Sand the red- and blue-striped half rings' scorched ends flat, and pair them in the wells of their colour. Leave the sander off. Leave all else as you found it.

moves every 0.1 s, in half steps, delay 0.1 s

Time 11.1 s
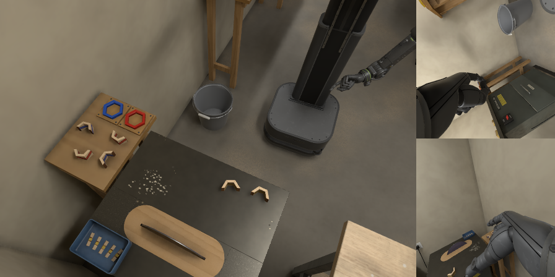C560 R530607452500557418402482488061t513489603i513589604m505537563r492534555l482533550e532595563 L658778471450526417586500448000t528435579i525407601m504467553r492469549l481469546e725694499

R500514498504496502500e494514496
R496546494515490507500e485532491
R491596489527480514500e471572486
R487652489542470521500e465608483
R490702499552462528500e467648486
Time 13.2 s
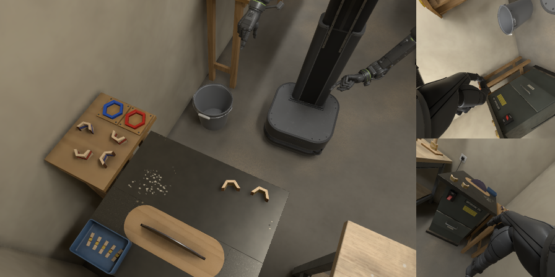C560 R535698474497599485440486421061t513489603i513589604m505537563r492534555l482533550e541657575 L658778472450527417586500448000t528435579i525407601m504467553r492469549l481469546e725694499

B517497497
L500500496500500500500 B524496495
B530495493
B536494492
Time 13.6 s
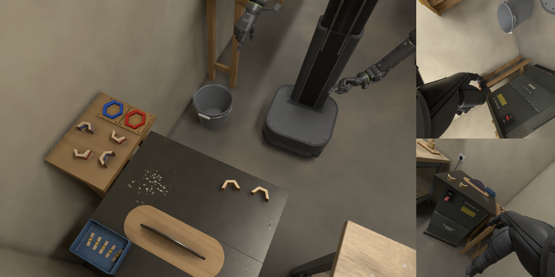C560 R530697470497599485439486422061t513489603i513589604m505537563r492534555l482533550e538657570 L653778465449526418585500447000t528435579i525407601m504467553r492469549l481469546e721694493

B542493491
B548492490
B553491489
B557490488
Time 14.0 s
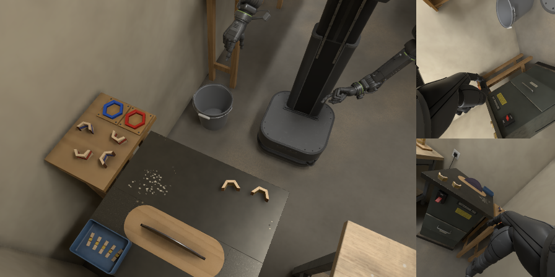C560 R519697457496599485437486424061t513489603i513589604m505537563r492534555l482533550e530657559 L641777450447526419584500445000t528435579i525407601m504467553r492469549l481469546e711694477

B561489487
B564488486
B566487486
B568487485
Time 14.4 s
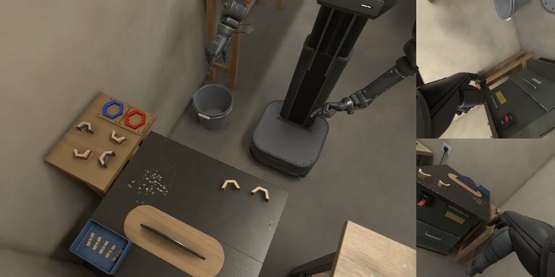C560 R501698441496599485434486426061t513489603i513589604m505537563r492534555l482533550e517657542 L623778428444526421581500442000t528435579i525407601m504467553r492469549l481469546e695694454

B569487485
L500500500 B570488485
B570488485
B569488485
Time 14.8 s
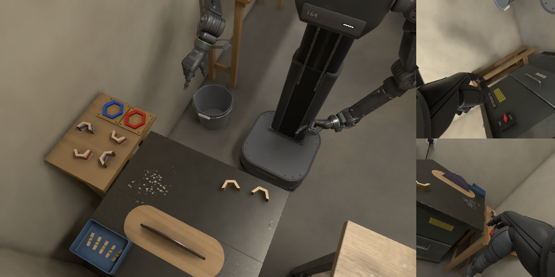C560 R481698423495599485431486429061t513489603i513589604m505537563r492534555l482533550e501657524 L602778405441526424579500438000t528435579i525407601m504467553r492469549l481469546e675694428

B567487486
B564488486
B561489487
B558490488
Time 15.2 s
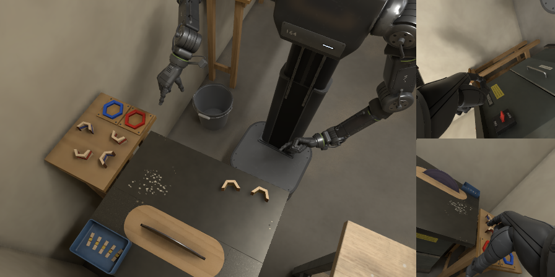C560 R460698407495599486428486432061t513489603i513589604m505537563r492534555l482533550e485657507 L581778384437526427576500435000t528435579i525407601m504467553r492469549l481469546e654694403

B554490489
B548491489
B543492490
B537494492
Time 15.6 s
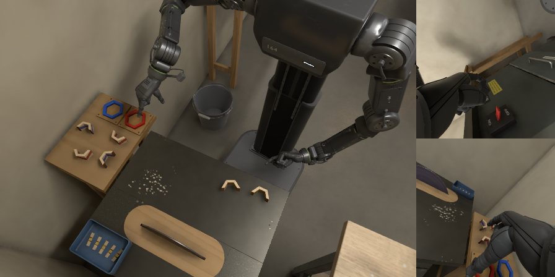C560 R444698394494599486426486434061t513489603i513589604m505537563r492534555l482533550e471656494 L564778368435527429574500433000t528435579i525407601m504467553r492469549l481469546e637694384

B531495494
B525496495
B518497496
B511498497
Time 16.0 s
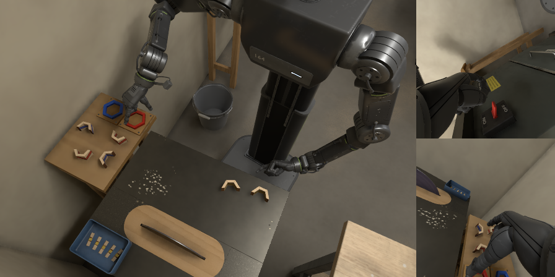C560 R435698388494599486425486436061t513489603i513589604m505537563r492534555l482533550e463656486 L554778360434526430573500431000t528435579i525407601m504467553r492469549l481469546e627694373

hold
hold
hold
hold
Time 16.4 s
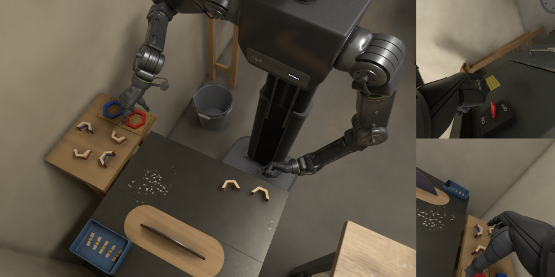C560 R433698388494599486425486436061t513489603i513589604m505537563r492534555l482533550e461656484 L553778359434526430572500431000t528435579i525407601m504467553r492469549l481469546e624694371

hold
R498500500 L498500496
R485504511500502500500t500506501i500495501 L490502481
R470508528500504500500t500511501i500489501 L481504463
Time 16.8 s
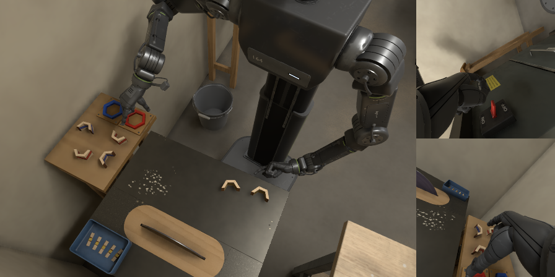C560 R433698387494599486425486436060t513489603i513589604m505537563r492534555l482533550e461656484 L553778358434526430572500431000t528435579i525407601m504467553r492469549l481469546e624694371

R451514546500508500500t500512501i500488501 L474506452
R436518557500510500500t500513500i500487500 L472506452
R423522568500512500500t500512500i500487500 L481504465
R415524575500514502500t500513500i500487500
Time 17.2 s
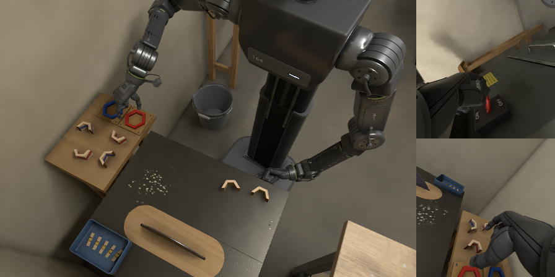C560 R425700395494599486422486439038t513504605i513573605m505537563r492534555l482533550e464655488 L548779351433526430572500431000t528435579i525407601m504467553r492469549l481469546e621695368

R414524579500514502500t500513500i500488500e520486523
R416524577500514502500t500511500i500488500e511484517
R423522570502514502500t500508500i500495500 L502500500
R431520562502512502500i500495500
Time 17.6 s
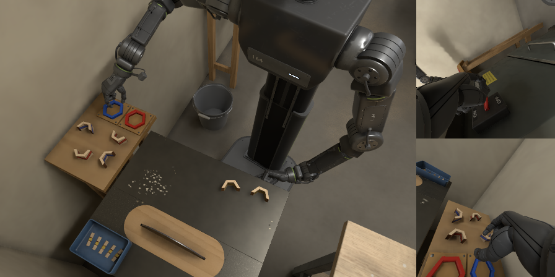C560 R411704407493599486418486445016t513518605i513558605m505537563r492534555l482533550e468653492 L548779350434526430572500431000t528435579i525407601m504467553r492469549l481469546e620696366

R444516550502510500500t500503500
R455512540500508500500t500500499i500499500
R472506524t501512497i501489497m500500499r500500499l500500499
R487502513t500502500i500499500m500500499r500501500l501500500
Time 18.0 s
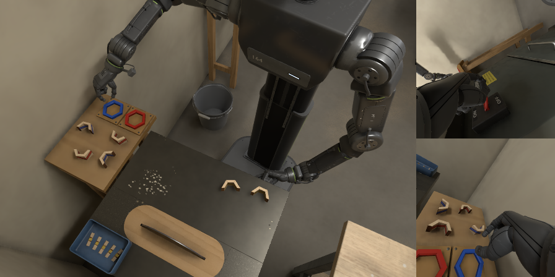C560 R401707416492599487415487449012t513522604i513556605m505537563r492534555l482533550e468651493 L548779350434526430572500431000t528435579i525407601m504467553r492469549l481469546e620696366

Rt501509498i501491497r500500499l500500499
Rt502519493i503481492m500500497r500500498l500500498
Rt499497501i499504501m500500501r500500501l500500501
Ri498510503m500500501r500500501l500500501
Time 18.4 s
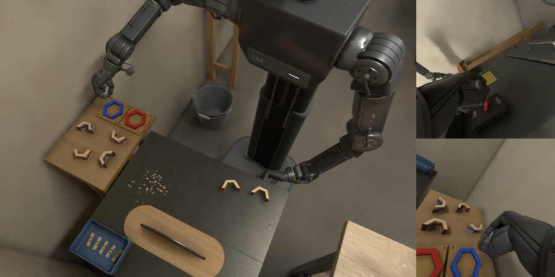C560 R400707417492599487415486450000t514534601i515543601m505537560r492534554l482533549e468651493 L548779350434526430572500431000t528435579i525407601m504467553r492469549l481469546e620696367

hold
hold
hold
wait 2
R504498500
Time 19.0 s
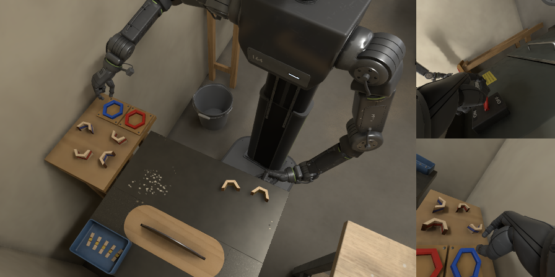C560 R400707417492599487414486450009t512524605i513554605m505537562r492534555l482533550e468651493 L548779350434526430572500431000t528435579i525407601m504467553r492469549l481469546e620696367

R506496500 L504500500
hold
hold
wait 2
L499500484
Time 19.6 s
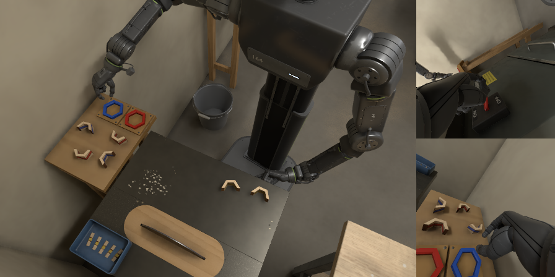C560 R401707417492599487414486450009t512524605i513554605m505537562r492534555l482533550e468651493 L548779350434526430572500431000t528435579i525407601m504467553r492469549l481469546e620696367

L497502466
L490502451
L484502445
L480500449
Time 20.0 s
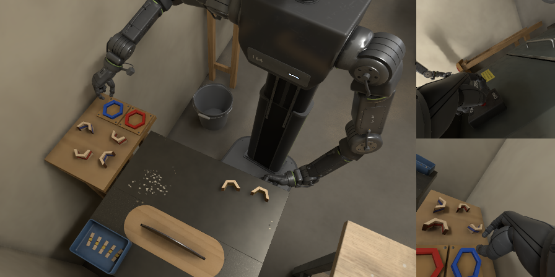C560 R401707417492599487414486450009t512524605i513554605m505537562r492534555l482533550e468651493 L547779345433526430572500431000t528435579i525407601m504467553r492469549l481469546e618696364

L483498457
L490484473
R502498500 L495466486
L500456496
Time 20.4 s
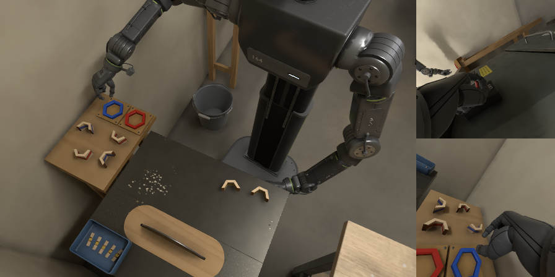C560 R400707417492599487414486450009t512524605i513554605m505537562r492534555l482533550e468651493 L544778338434526430572500431000t528435579i526407601m504467553r492469549l481469546e616696361

L500452498
L500464498i495501501
L500480500i496504502
L509492517i498502501
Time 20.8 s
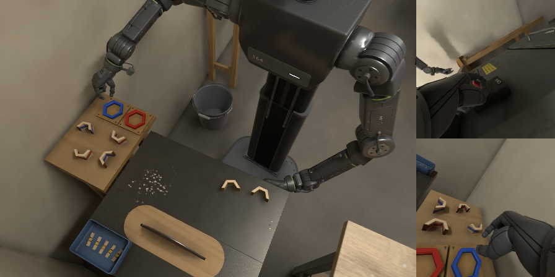C560 R401707417492599487415486450009t512524605i513554605m505537562r492534555l482533550e468651493 L544771338434526430572499431000t528435579i525406601m504467553r492469549l481469546e624693360

L519492535i500501501
L523476544
L525458544
L519448533e557472510
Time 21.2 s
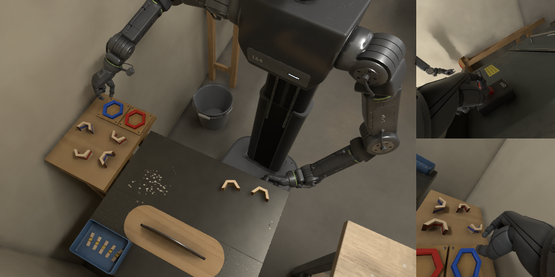C560 R400707416492599487414486450009t512524605i513554605m505537562r492534555l482533550e468651493 L546769343434527430573500431000t528435579i524408602m504467553r492469549l481469546e628692362

L512448519
L507462510
hold
L502492500
